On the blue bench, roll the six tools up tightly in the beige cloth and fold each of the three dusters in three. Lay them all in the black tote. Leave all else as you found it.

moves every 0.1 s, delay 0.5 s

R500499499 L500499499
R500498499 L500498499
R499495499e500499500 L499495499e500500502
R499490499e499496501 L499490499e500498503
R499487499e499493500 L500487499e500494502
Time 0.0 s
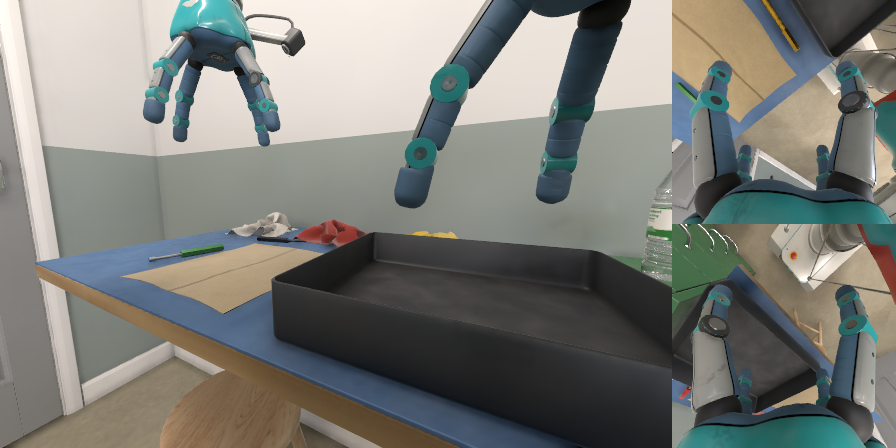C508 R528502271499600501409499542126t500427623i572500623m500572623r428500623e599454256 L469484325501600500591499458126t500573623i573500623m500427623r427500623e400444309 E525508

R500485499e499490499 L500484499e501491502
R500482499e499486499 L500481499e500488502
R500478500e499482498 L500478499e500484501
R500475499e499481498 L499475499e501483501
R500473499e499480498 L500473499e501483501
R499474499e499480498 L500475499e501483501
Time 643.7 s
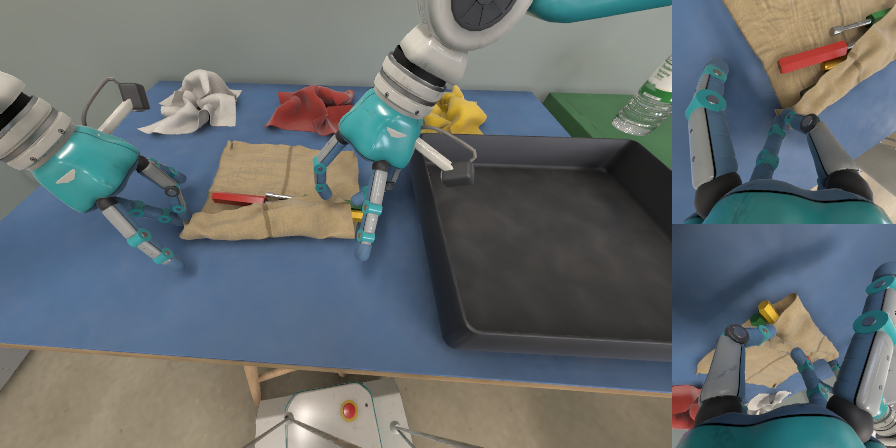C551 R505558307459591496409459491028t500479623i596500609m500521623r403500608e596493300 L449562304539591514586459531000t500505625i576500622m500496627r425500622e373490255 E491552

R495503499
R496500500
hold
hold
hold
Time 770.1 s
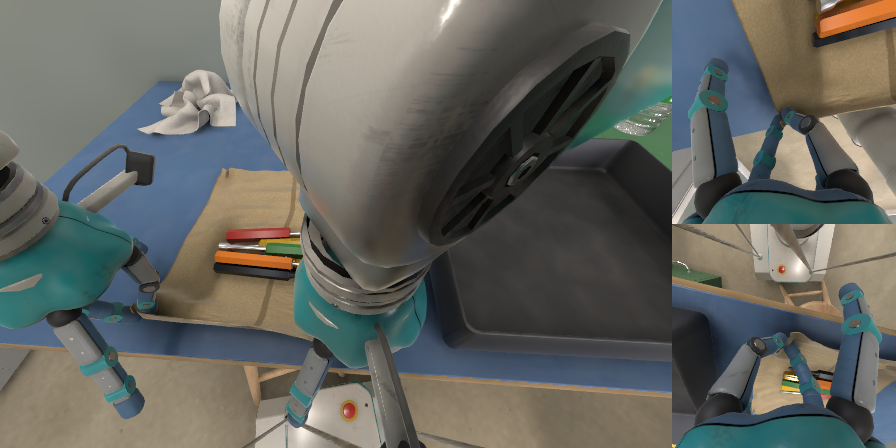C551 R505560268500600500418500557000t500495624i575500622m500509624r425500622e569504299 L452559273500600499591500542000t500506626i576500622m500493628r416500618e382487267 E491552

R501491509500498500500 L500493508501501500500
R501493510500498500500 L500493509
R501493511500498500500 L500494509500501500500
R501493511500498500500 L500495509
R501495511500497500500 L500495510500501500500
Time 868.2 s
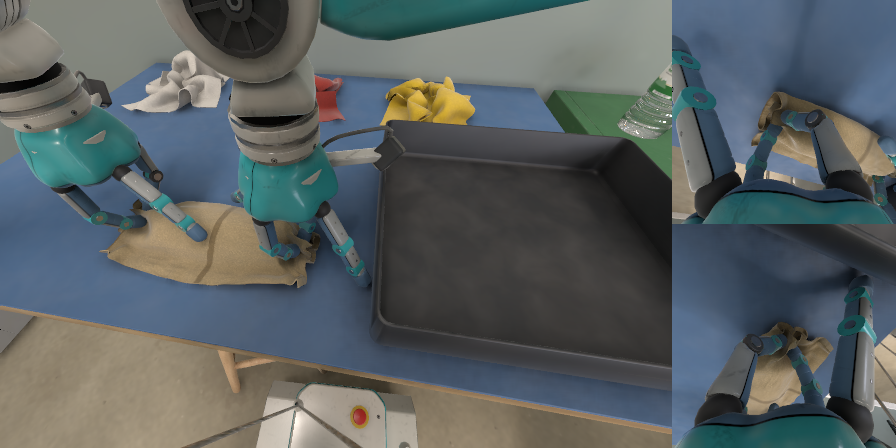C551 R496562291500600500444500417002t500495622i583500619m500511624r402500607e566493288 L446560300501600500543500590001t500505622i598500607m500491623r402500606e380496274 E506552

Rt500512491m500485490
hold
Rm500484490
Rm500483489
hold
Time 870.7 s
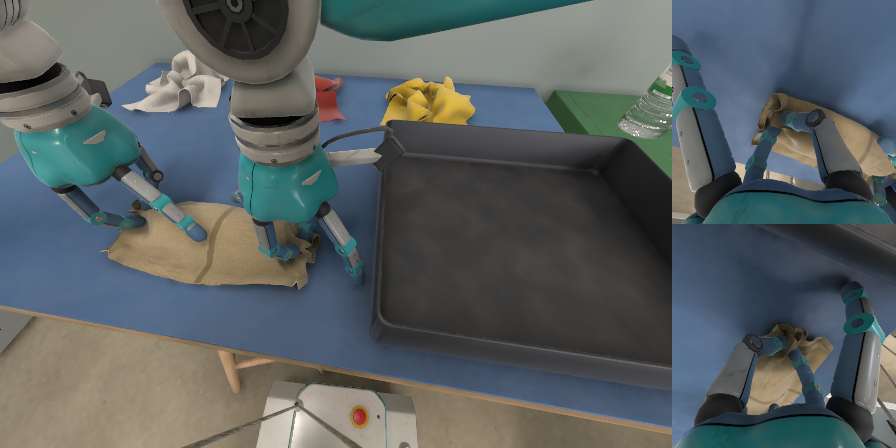C551 R496562291500600500444500417002t500497620i576500621m500511623r402500607e566493288 L446560300501600500543500590000t500504620i598500607m500490622r402500606e380496274 E506552

R500493501 L501493499
R500492501 L500493499
R499492500 L500492499
R499493500 L501493499
R499493500 L501493499
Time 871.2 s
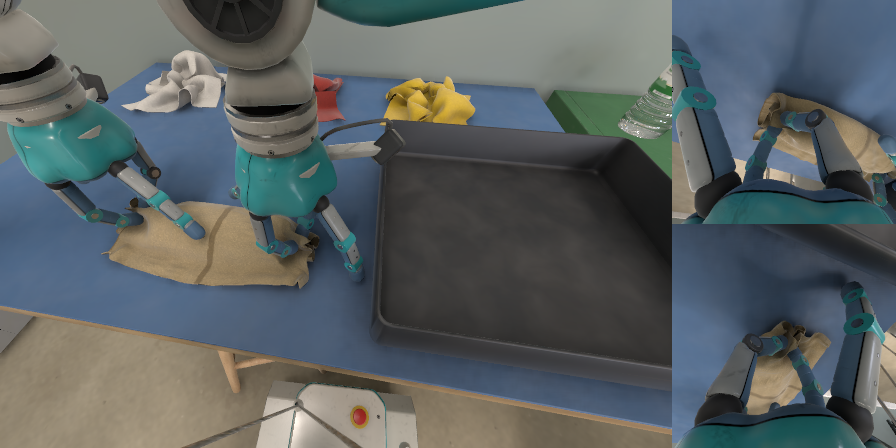C551 R496560291500600500444500417002t500497620i576500621m500511623r402500607e566492288 L446558300500600500543500590000t500504620i598500607m500490622r403500607e379495274 E506552

R500493500 L501493499
hold
hold
hold
hold
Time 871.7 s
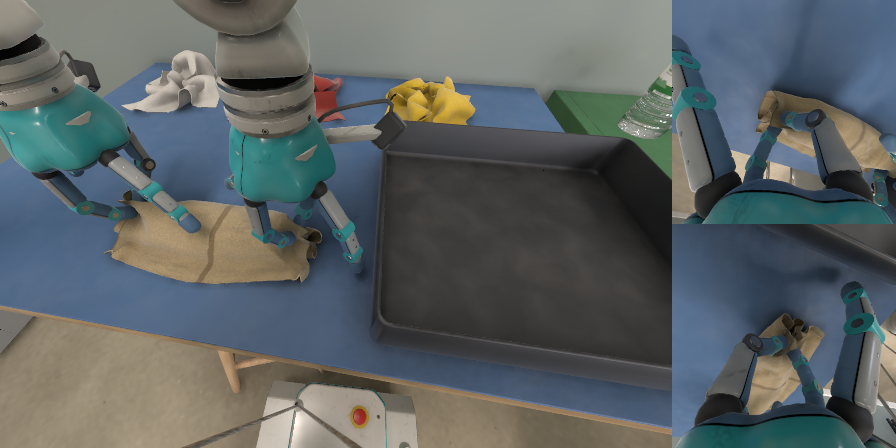C551 R496556292500600500444500417001t500497620i576500621m500511623r402500607e566490289 L446555300500600500543500590000t500504620i598500607m500490622r403500607e379494275 E506552

R500497500 L500497498
R499496500 L500496498
R499495500 L500495499
R500495500 L500495500
R500495500 L500495499
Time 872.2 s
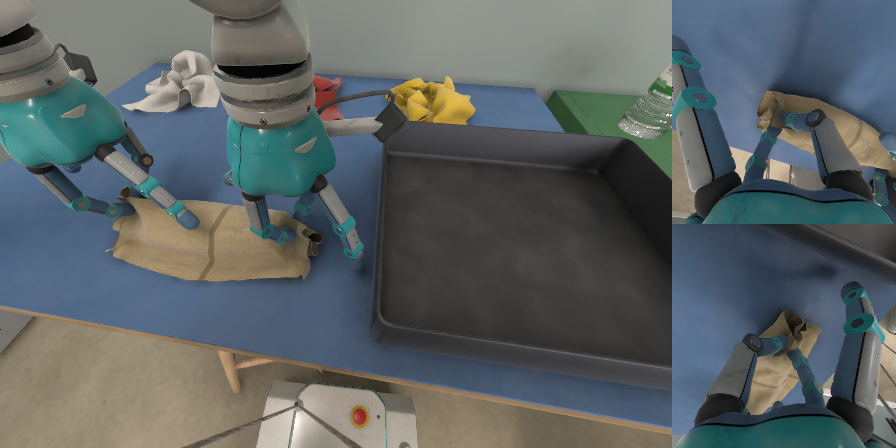C551 R496555292500600500444500417001t500497620i576500621m500511623r402500607e566490289 L447554300500600500543500590000t500504620i598500607m500490622r403500607e379493275 E506552

R500495500 L500495499
R500495499 L500495499
R500496500 L501496499
R500497500 L501497500
L500498500
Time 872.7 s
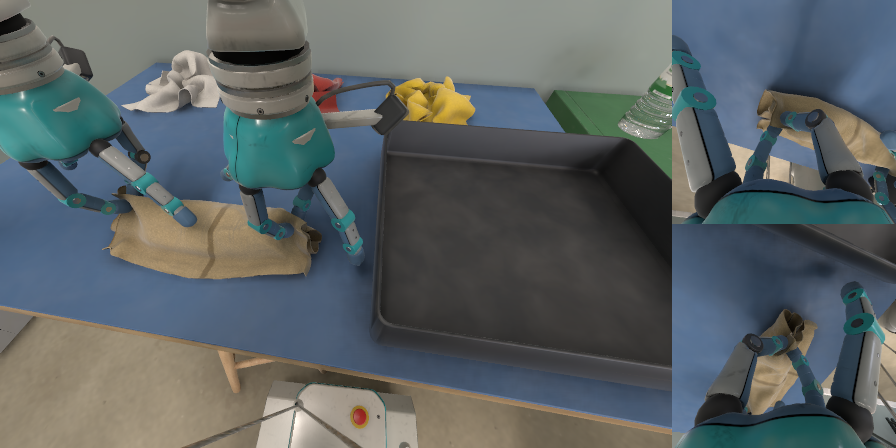C551 R496554293500600500443500418001t500497620i576500621m500511623r402500607e566489290 L447552300500600500543500590000t500504620i598500607m500490622r403500607e379493275 E506552

hold
hold
hold
hold
R500497499 L500497499
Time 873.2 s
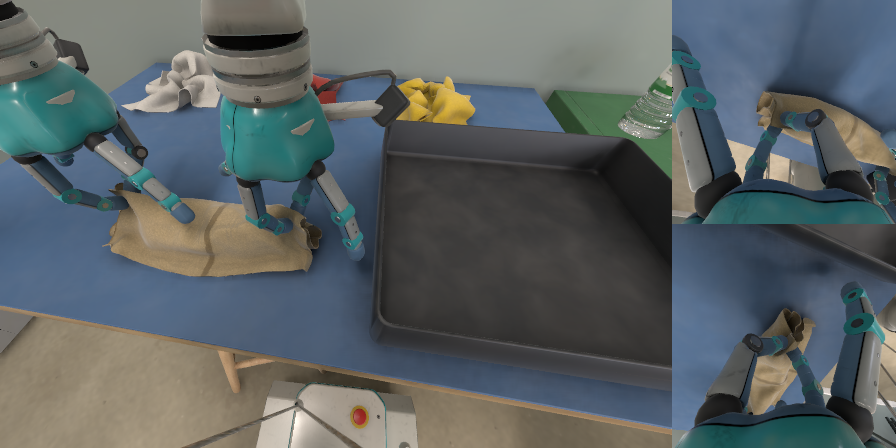C551 R495552293500600500443500418001t500497620i576500621m500511623r402500607e566488290 L447551300500600500543500590000t500504620i598500607m500490622r403500607e379492275 E506552

R500495500 L500495499
R500494500 L500494499
R500495500 L500494499
R500495500 L500495499
R500494500 L500495499
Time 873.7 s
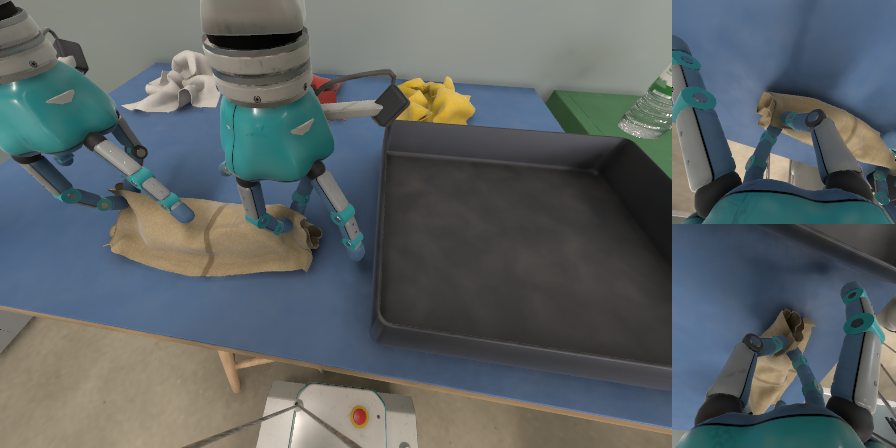C551 R495552293500600500444500417001t500497620i576500621m500511623r402500607e566488290 L447551300500600500543500590000t500504620i598500607m500490622r403500607e379492275 E506552

R500494499 L500495499
R500494499 L500494499
R500494500 L500494499
R500494500 L500495499
hold
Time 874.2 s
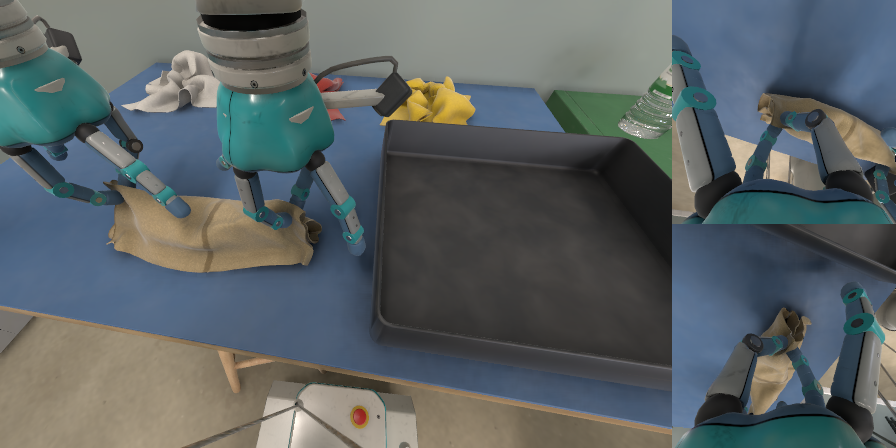C551 R495550293500600500443500418001t500497620i576500621m500511623r402500607e566487290 L447549299500600500543500590000t500504620i598500607m500490622r403500607e379491275 E506552

L500498499
L500498499
hold
R501498499
R501496499 L500496499
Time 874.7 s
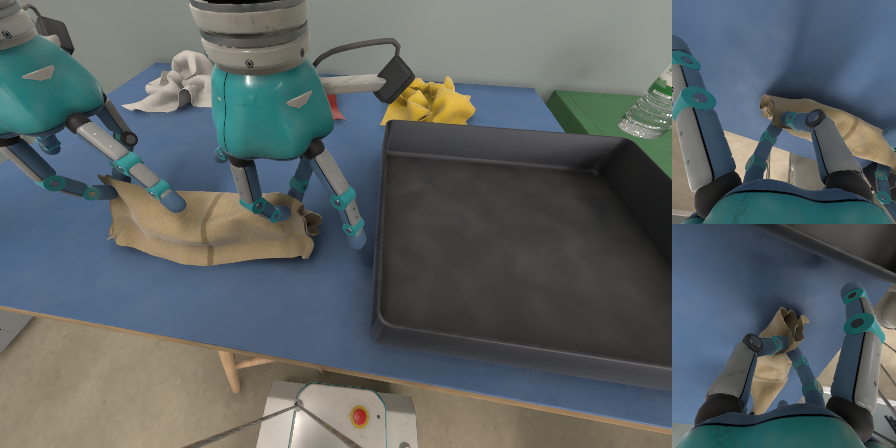C551 R495548293500600500443500418001t500497620i576500621m500511623r402500607e566486290 L447547299500600500543500590000t500504620i598500607m500490622r403500607e379490276 E506552

R500494500 L500494499
R500493500 L500494499
R501494500 L499494499
R501493500 L499493499
R500493499 L500493499
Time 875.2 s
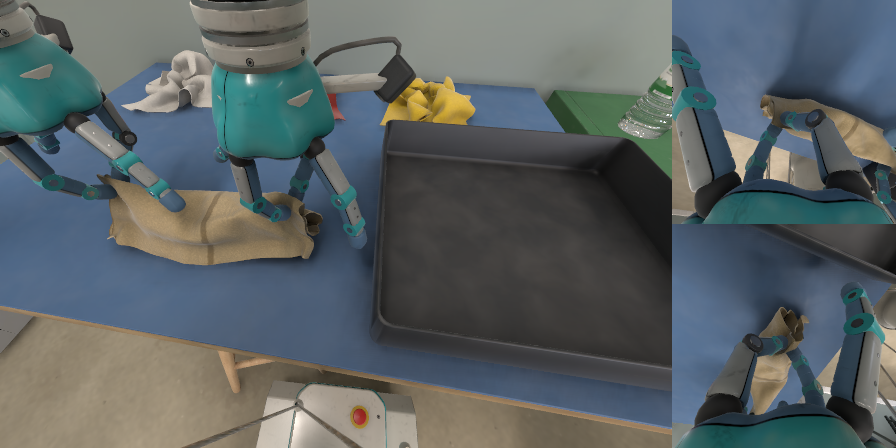C551 R496548293500600500443500418001t500497620i576500621m500511623r402500607e567486291 L447546299500600500543500590000t500504620i598500607m500490622r403500607e379490276 E506552

R500493499 L500494499
R500493500 L499494499
R500493500 L499493499
R501494500 L499493499
hold
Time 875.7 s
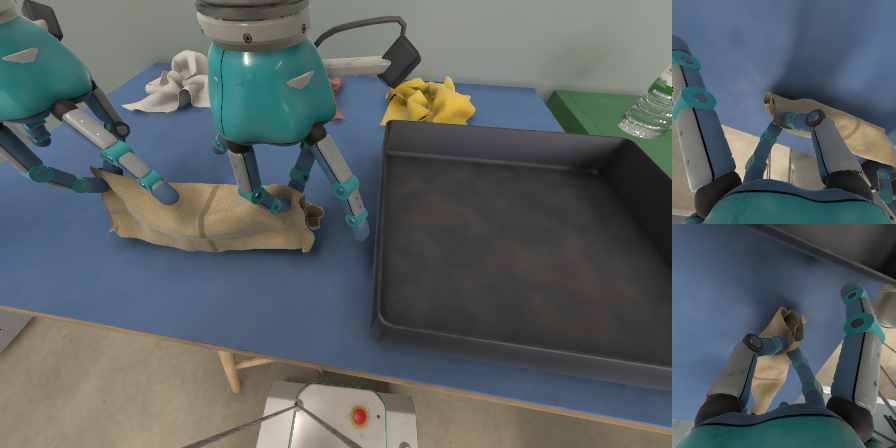C551 R496545293500600500443500418001t500497620i576500621m500511623r402500607e567484291 L447543299500600500543500590000t500504620i598500607m500490622r403500607e378488276 E506552

hold
R500498499500499500500
hold
R500498499
hold
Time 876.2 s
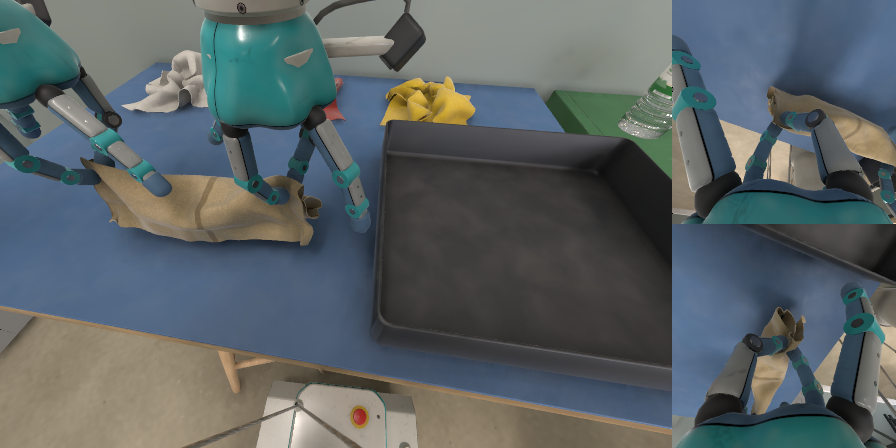C551 R496543294500600500443500418001t500497620i576500621m500511623r402500607e567483291 L446541299500600500543500590000t500504620i598500607m500490622r403500607e378487276 E506552

hold
hold
hold
hold
hold
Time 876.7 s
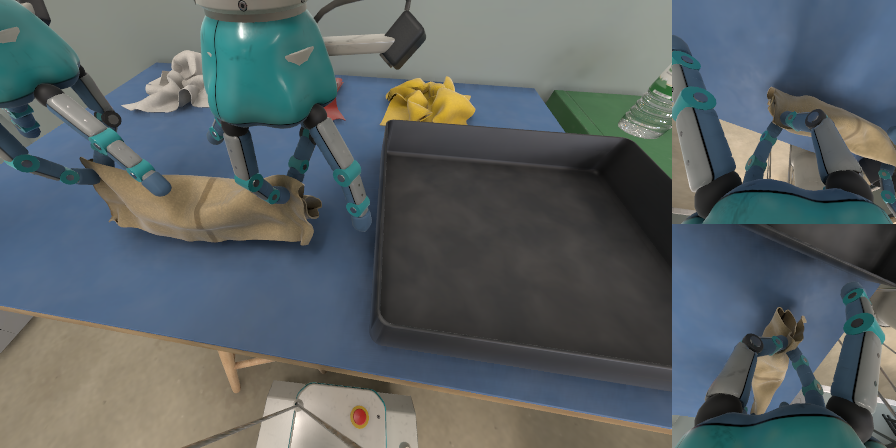C551 R496543294500600500444500417001t500497620i576500621m500511623r402500607e567483291 L446541299500600500543500590000t500504620i598500607m500490622r403500607e378487276 E506552

hold
hold
hold
Ri512500493
Ri520500487
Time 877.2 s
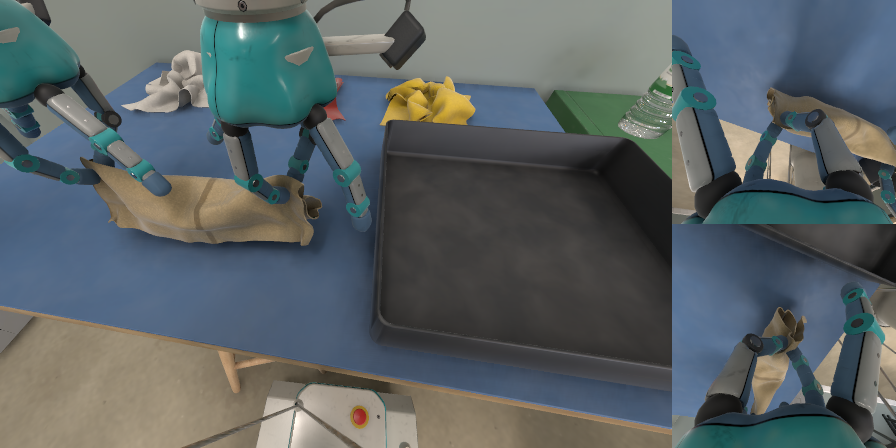C551 R496543294500600500444500417001t500497620i576500621m500511623r402500607e567483291 L446541299500600500543500590000t500504620i598500607m500490622r403500607e378487276 E506552

Ri519500487
Ri513500490
hold
hold
hold
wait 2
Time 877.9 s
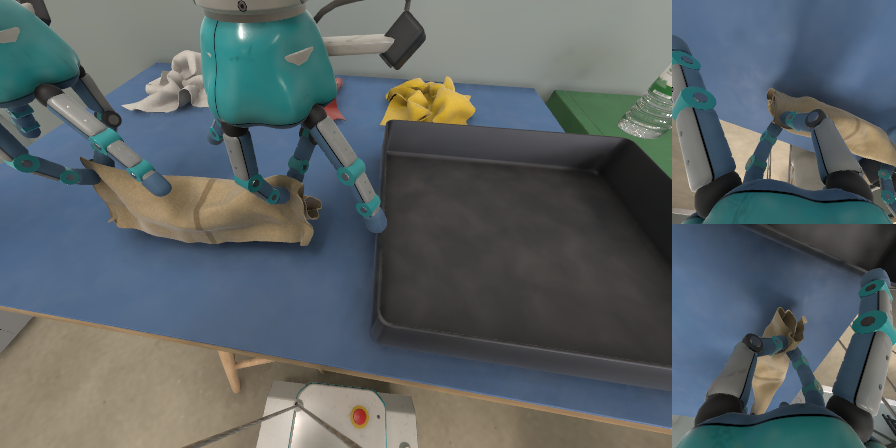C551 R496543294500600500444500417001t500497620i594500610m500511623r402500607e567483291 L446541299500600500543500590000t500504620i598500607m500490622r403500607e378487276 E506552

R500493499 L500493499
R500486499 L500486500
R500479499 L500479500
R501475500 L500475499
R503473500 L502473500
R505474500 L505474500
R512479499 L512479499
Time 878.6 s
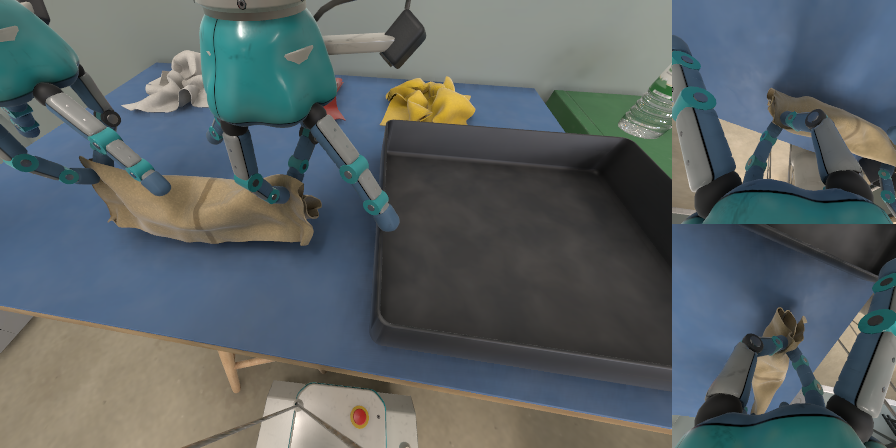C551 R496541294500600500444500417001t500497620i598500606m500511623r402500607e567482292 L446540299500600500543500590000t500504620i598500607m500490622r403500607e378486277 E506552

R519484499 L518484499
R524491499e523493501 L523491499
R525496498 L525496498
R526498498 L526498498
R526498499 L526498497
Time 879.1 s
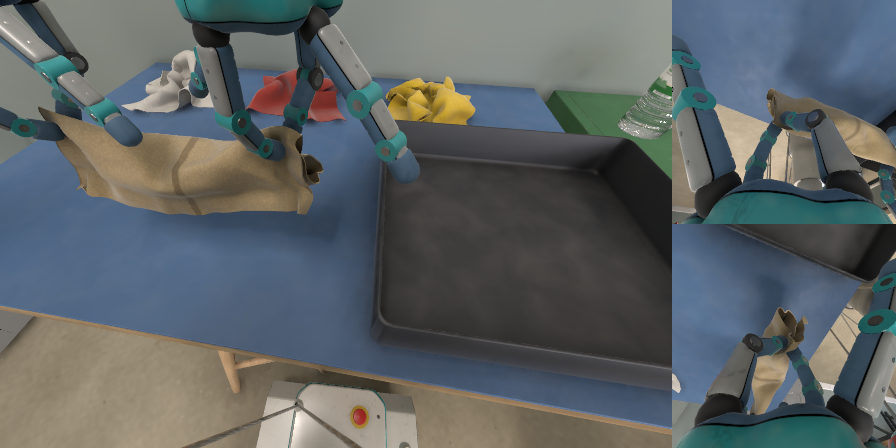C551 R497528294500600500444500417001t500497620i598500606m500511623r402500607e570475293 L448527299501600500543500590000t500504620i598500607m500490622r403500607e380480281 E506552

R526498499 L526498497e524498517
R525498498 L525498498e524490517
R526499498 L525498498e525493515
R526498498 L525498498e525502512
R526498498501500500500 L525498498e526503511
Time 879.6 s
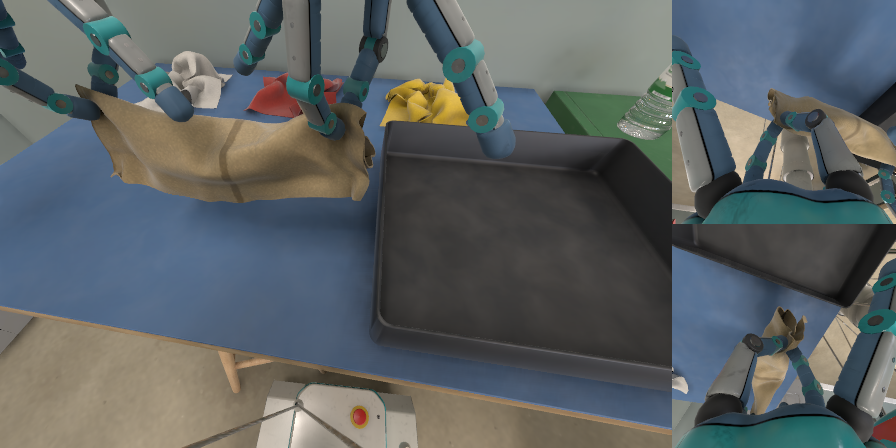C551 R511526293500600500444500417001t500497620i598500606m500511623r402500607e584474293 L461525299500600500543500590000t500504620i598500607m500490622r403500607e392483290 E506552

R525499498 L525498498e526502510
R525498498 L526498498e527501509
R526498498 L525498498e526495509
R526499498 L525499497e525490509
R525498498 L525498497501500500500e525491508
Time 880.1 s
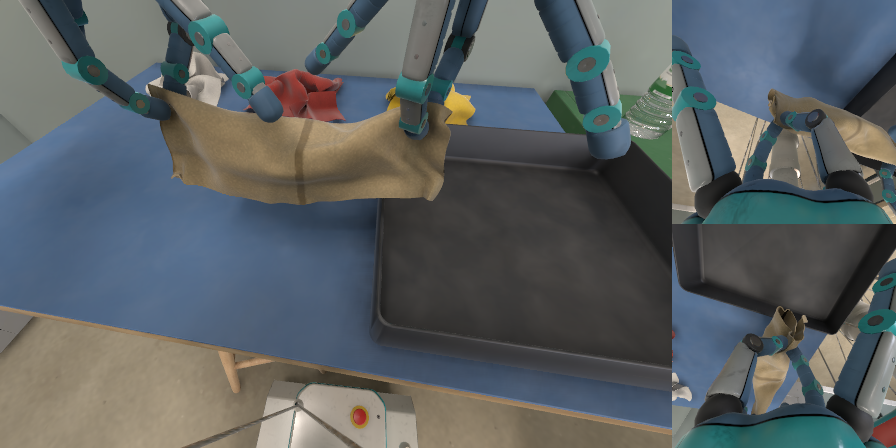C551 R526526293500600500444500417001t500497620i598500606m500511623r402500607e598474290 L477524298500600500543500590000t500504620i598500607m500490622r403500607e406481298 E506552

R525498498 L525498498
R525498498 L525498498500500500500
R526498498 L525498498
R526498498 L525498498
R525498498 L526498498
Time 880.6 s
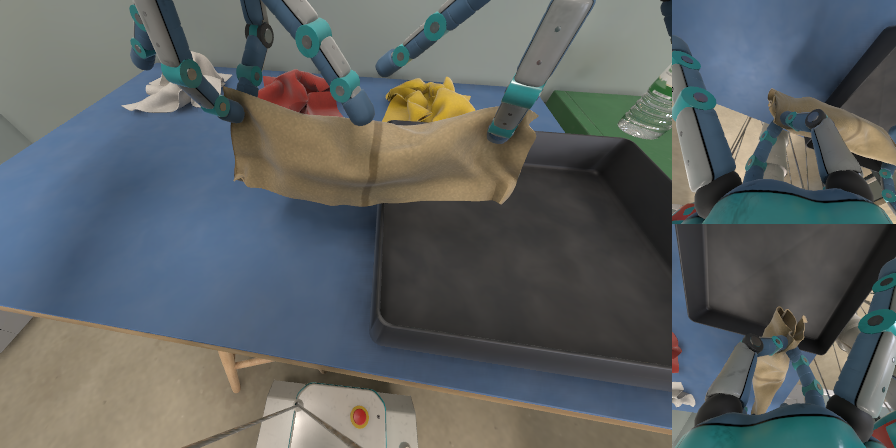C551 R539526292500600500444500417001t500497620i598500606m500511623r402500607e612473284 L490524298500600500543500590000t500504620i598500607m500490622r403500607e420479303 E506552

R525498499 L525498498
R526499498 L525498498
R526499498 L525498497
R525498498 L526498497
R525498498 L526498498
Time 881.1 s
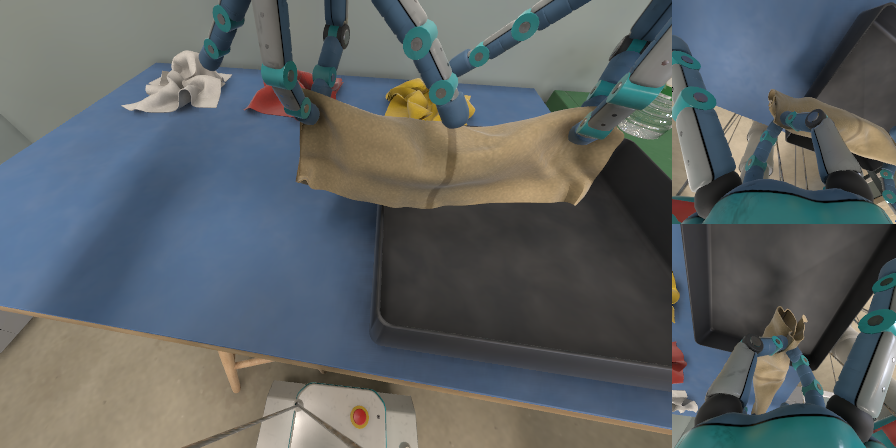C551 R553526292500600500444500417001t500497620i598500606m500511623r402500607e625471275 L504524297500600500543500590000t500504620i598500607m500490622r403500607e435479305 E506552

R525498498 L525498498
R525498498 L525498498
R524498498 L523498498
R521498498 L520498498
R515498499 L515499499501500500500
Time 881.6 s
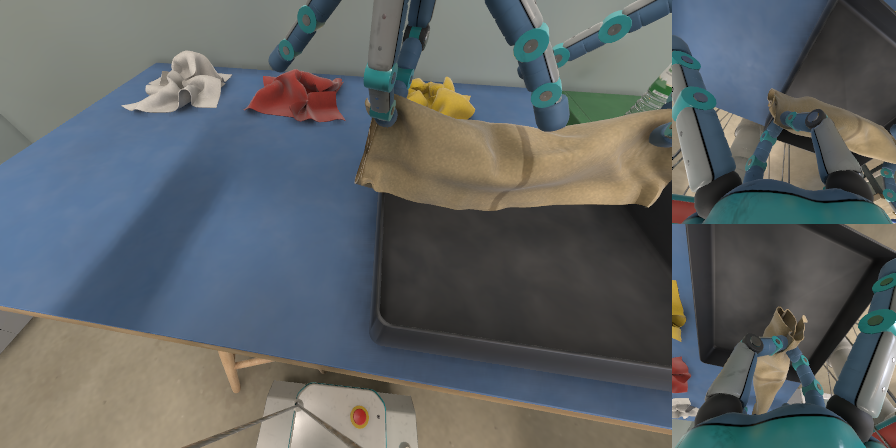C551 R568526291500600500444500417001t500497620i598500606m500511623r402500607e636468264 L519524297500600500543500590000t500504620i598500607m500490622r403500607e449478304 E506552

R511498499 L511499499
R506498499
hold
hold
L500498499
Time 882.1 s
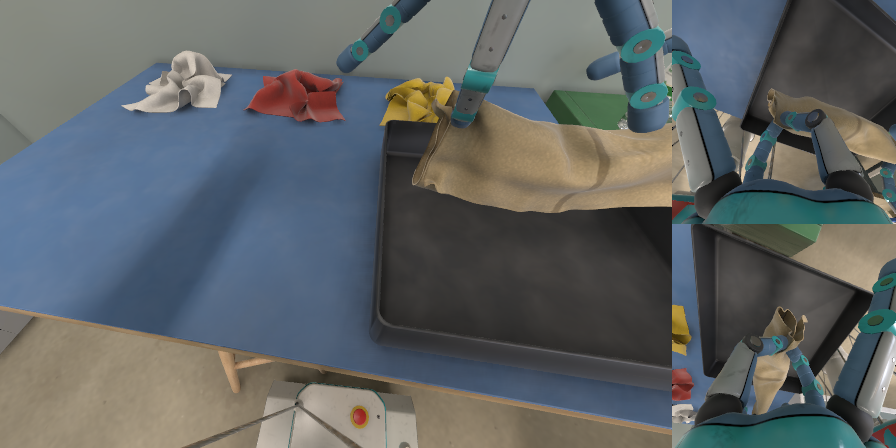C551 R580526291500600500444500417001t500497620i598500606m500511623r402500607e643465254 L531524296500600500543500590000t500504620i598500607m500490622r403500607e460476302 E506552

L500498499
hold
hold
hold
hold
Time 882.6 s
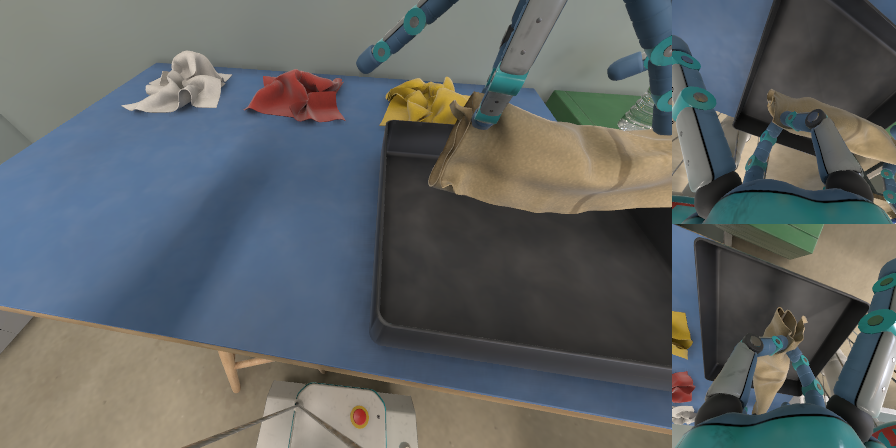C551 R583526291500600500444500417001t500497620i598500606m500511623r402500607e643465253 L533524296500600500543500590000t500504620i598500607m500490622r403500607e462476301 E506552

hold
E492500
E468500
E436500
E410500
E400500
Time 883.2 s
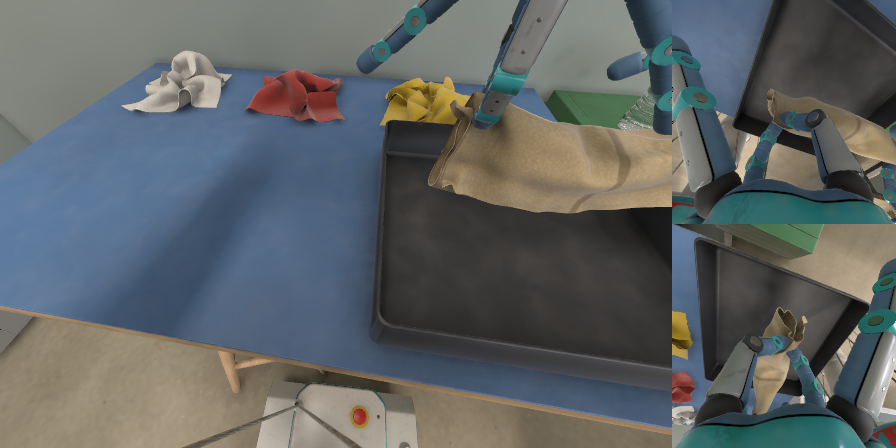C551 R583526291500600500444500417001t500497620i598500606m500511623r402500607e643465253 L533524296500600500543500590000t500504620i598500607m500490622r403500607e462476301 E506552

E410500
E439500
hold
hold
hold
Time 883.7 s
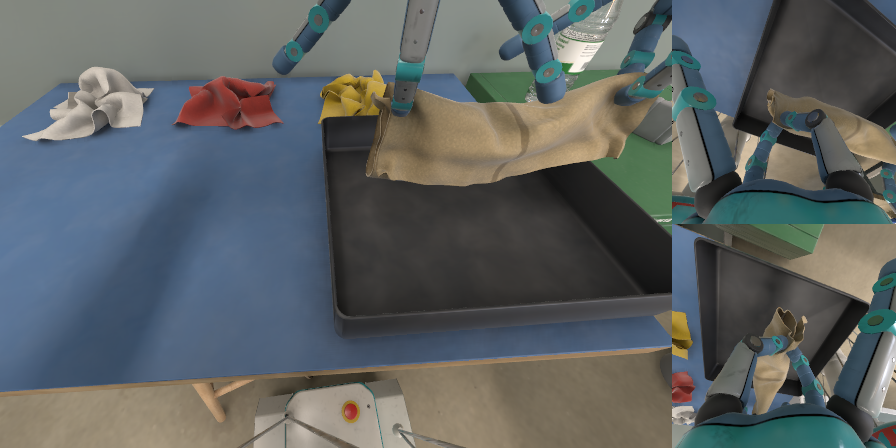C552 R561525307500600500463500407001t500497620i598500606m500511623r402500607e628464283 L512523302500600500523500597000t500504620i598500607m500490622r403500607e441475292 E483552

hold
hold
hold
R500502499 L500501499
R500505499 L500505499
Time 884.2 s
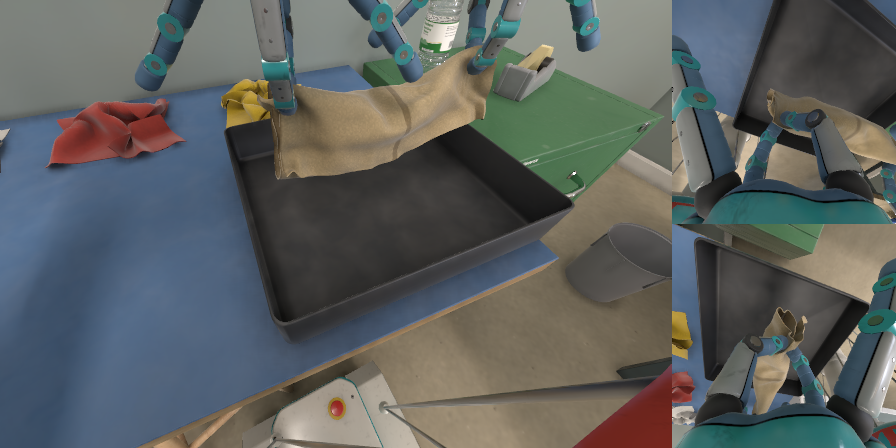C551 R536525322500600500493500400001t500497620i598500606m500511623r402500607e607464319 L490523302500600500492500600000t500504620i598500607m500490622r403500607e425475271 E474552

R500509499 L500510499
R500512498 L500512498
R500514498e498504501 L500513498
R500514498e498505501 L500514498
R500513498 L500514499
R501513498 L500513499
R501513498 L500513498
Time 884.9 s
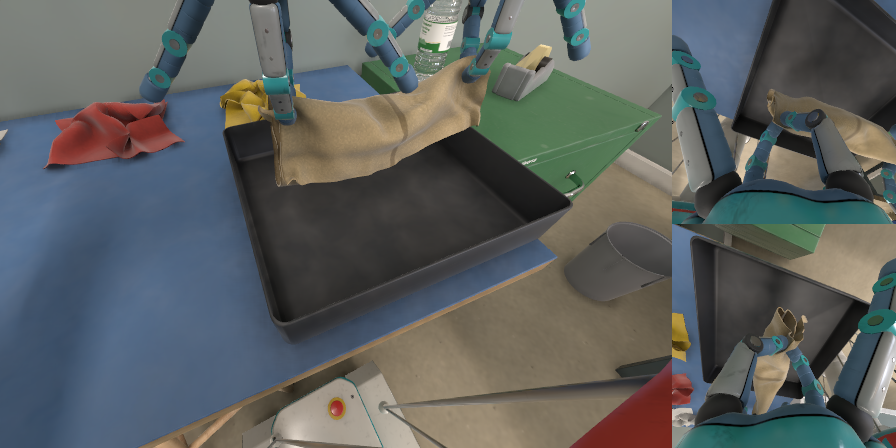C551 R535529322500600500493500400001t500497620i598500606m500511623r402500607e606466320 L490528302500600500492500600000t500504620i598500607m500490622r403500607e425477270 E474552

R500514498 L500513498
R500512498 L500512498
R500510498 L500511499
R500508498 L500508499
R500505499 L500504499
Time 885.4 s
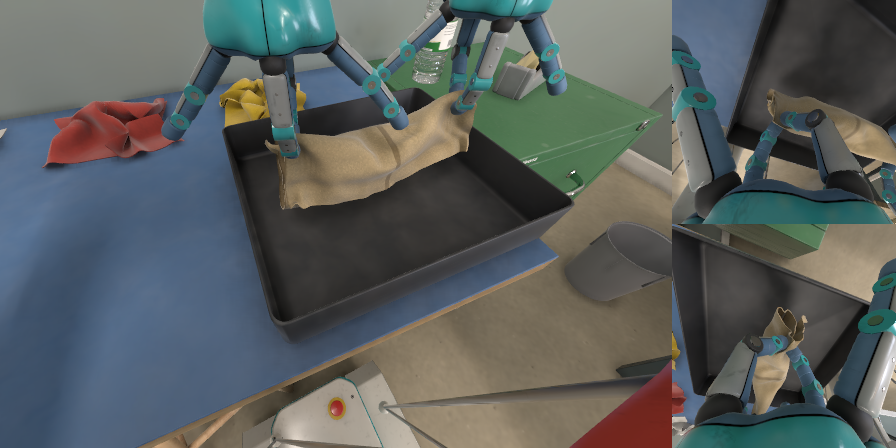C551 R535536321500600500493500400001t500497620i598500606m500511623r402500607e606470320 L489535302500600500492500600000t500504620i598500607m500490622r403500607e425481269 E474552

L500501499
R501499499 L500500499
hold
hold
hold
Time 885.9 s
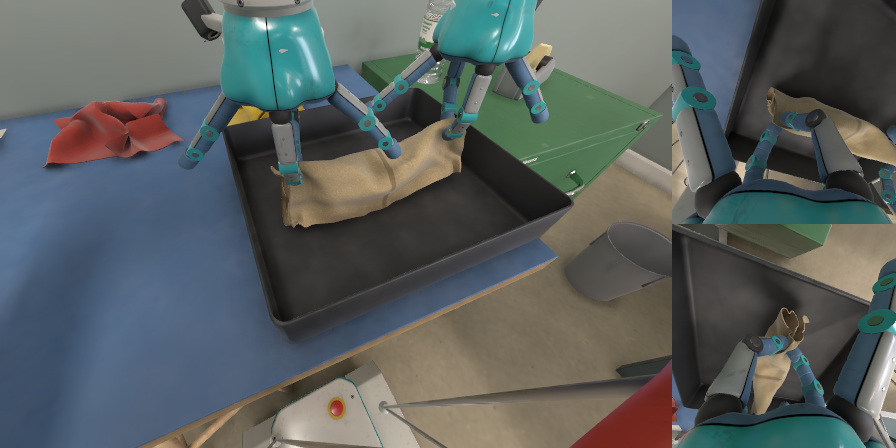C551 R535543320500600500493500400001t500497620i598500606m500511623r402500607e605473320 L489542301500600500492500600000t500504620i598500607m500490622r403500607e425484268 E474552

hold
hold
hold
hold
hold
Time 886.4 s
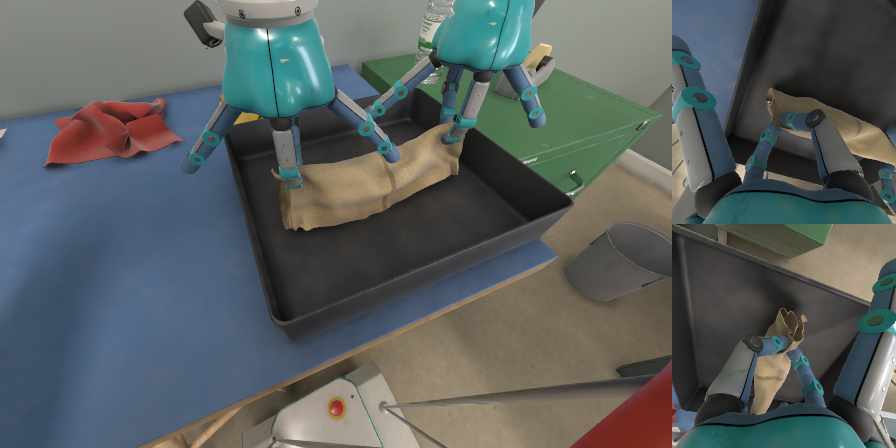C551 R535544320500600500493500400001t500497620i598500606m500511623r402500607e605473320 L489542301500600500492500600000t500504620i598500607m500490622r403500607e425485268 E474552

hold
hold
hold
hold
hold
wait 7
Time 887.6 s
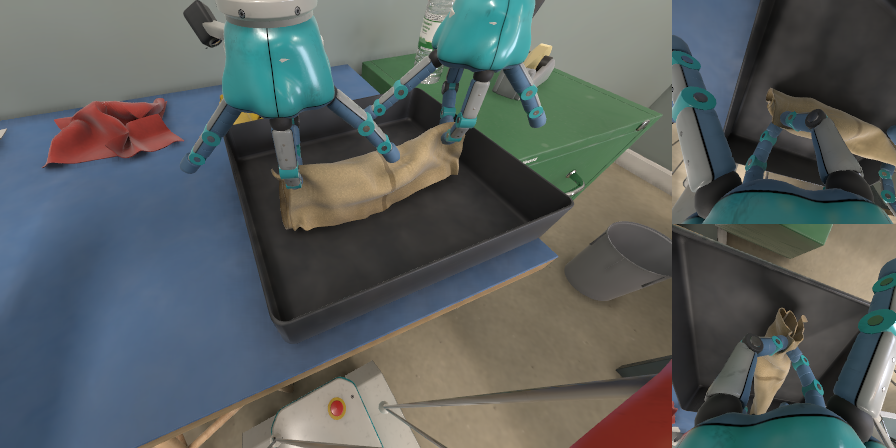C551 R535544320500600500493500400001t500497620i598500606m500511623r402500607e605473320 L489542301500600500492500600000t500504620i598500607m500490622r403500607e425485268 E474552

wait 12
R501499498 L501499498
R501499496 L502499496
R503499494 L503500494
R504500493 L503500492
R504501493 L504500492
R503500493 L504501493
R503501493 L503502493
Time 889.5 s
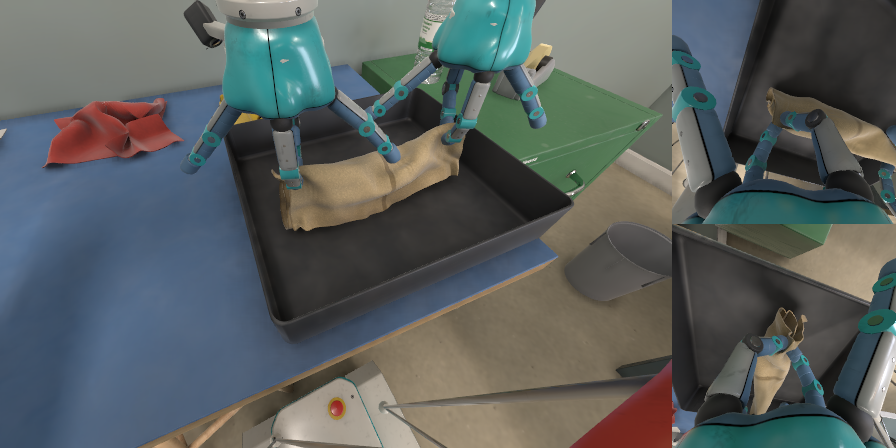C551 R535544319500600500493500400001t500497620i598500606m500511623r402500607e605474320 L490542300500600500492499600000t500504620i598500607m500490622r403500607e426485268 E474552

R504502493 L503502492
R504502493 L503502492
R504502493 L503502493
R503503493 L503503493
R503503493 L503503493
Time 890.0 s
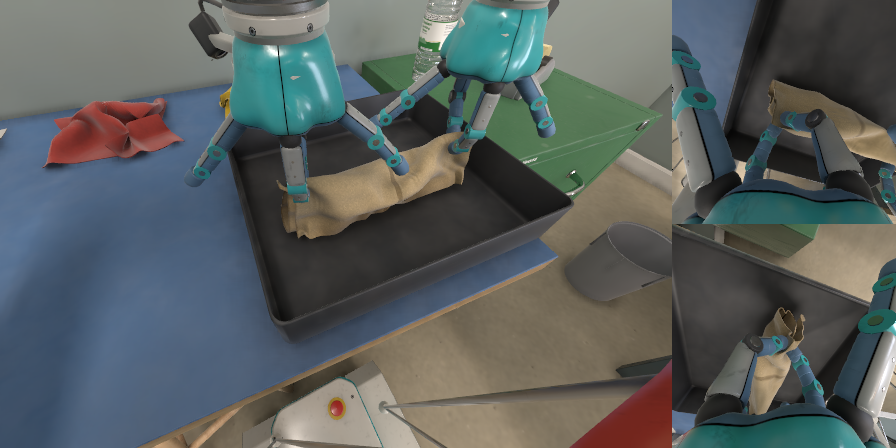C551 R537545316500600500493500400001t500497620i598500606m500511623r402500607e607474319 L491544297500600500492499600000t500504620i598500607m500490622r403500607e426486268 E474552

R503503494 L503503494
R503502495 L502502495
R502501496 L502501496
R501501497 L501501497
hold
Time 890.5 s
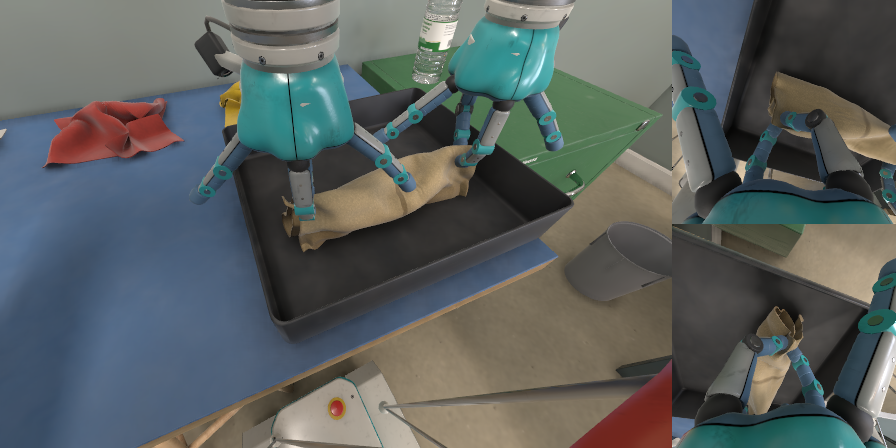C551 R539547313500600500493500400001t500497620i598500606m500511623r402500607e608475318 L493546293500600501492499600000t500504620i598500607m500490622r403500607e426488267 E474552

hold
R500498499
hold
hold
hold
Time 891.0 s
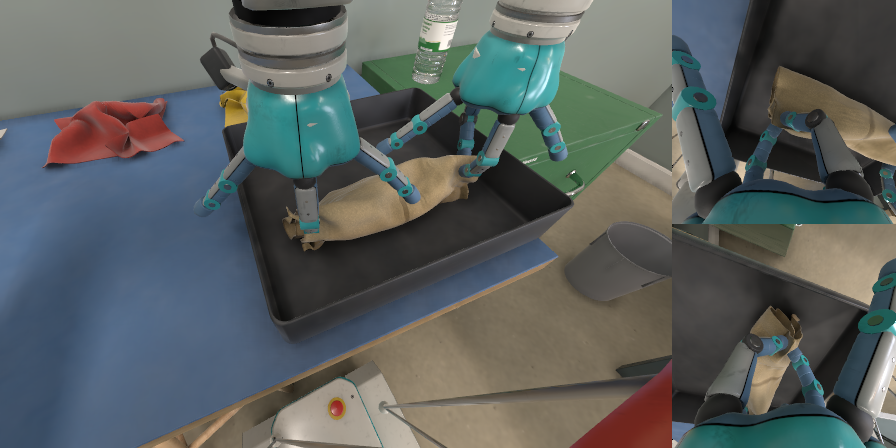C551 R539549311500600500494500400001t500497620i598500606m500511623r402500607e608476318 L494547292500600501492499600000t500504620i598500607m500490622r403500607e426489267 E474552

hold
hold
hold
hold
hold
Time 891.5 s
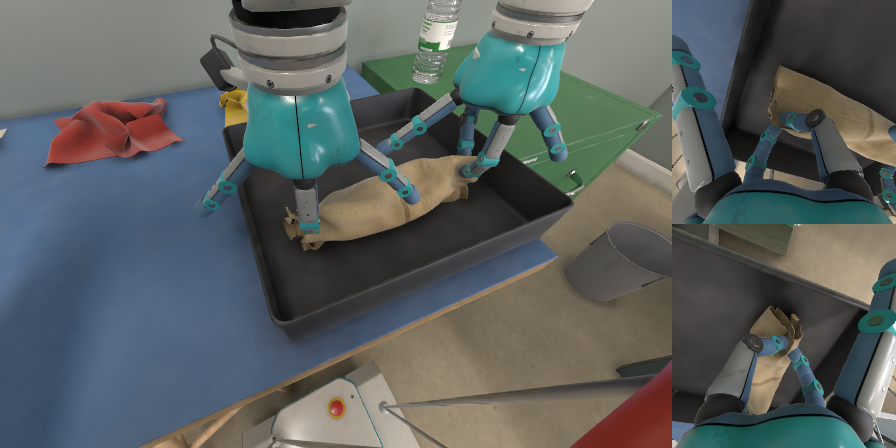C551 R539549311500600500494500400001t500497620i598500606m500511623r402500607e608476318 L493547292500600500492499600000t500504620i598500607m500490622r403500607e426489267 E474552

hold
hold
hold
hold
hold
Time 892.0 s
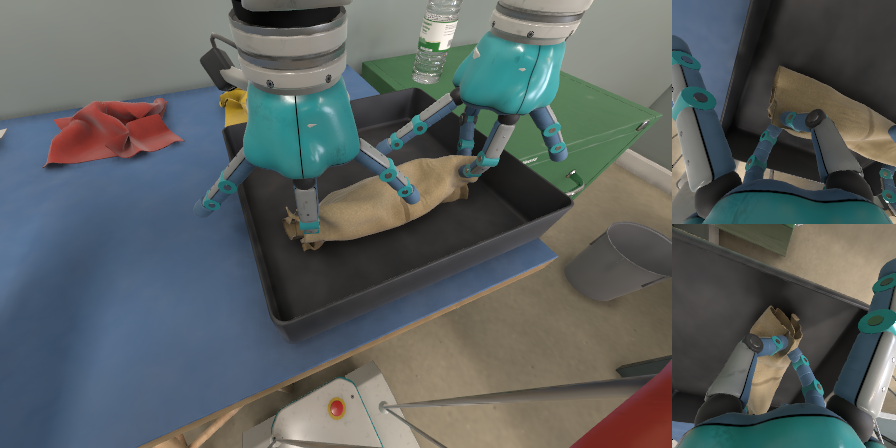C551 R539549311500600500494500400001t500497620i598500606m500511623r402500607e608476318 L493547292500600501492499600000t500504620i598500607m500490622r403500607e426489267 E474552

hold
hold
hold
hold
hold
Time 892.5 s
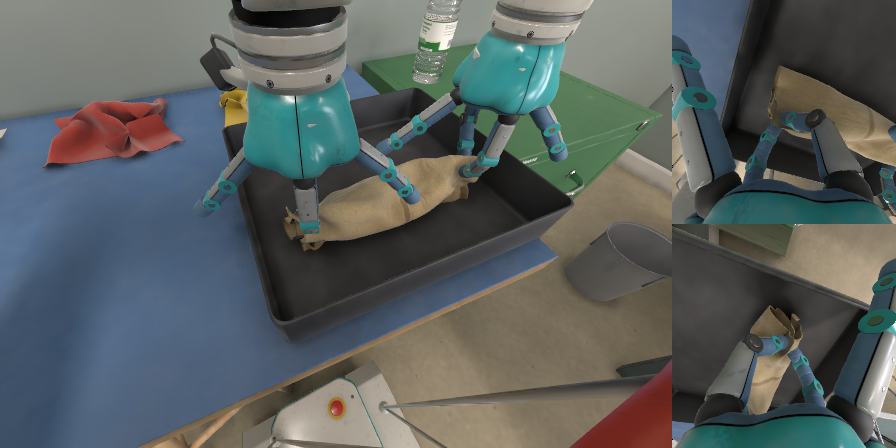C551 R539549311500600500494500400001t500497620i598500606m500511623r402500607e608476318 L493547292500600501492499600000t500504620i598500607m500490622r403500607e426489267 E474552

hold
R501500498 L501499497
R502500497 L502501496
R502501496 L502502495
R502502495 L502502494
